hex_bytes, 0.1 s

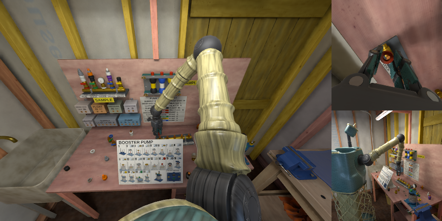R -70 697 651, 0 100 0, 65 0 76, 29. Base. Head -49 35. Camera 822, 0 58 81, 100 0 0

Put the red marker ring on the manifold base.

7AB820811800800800FFF800800800800800
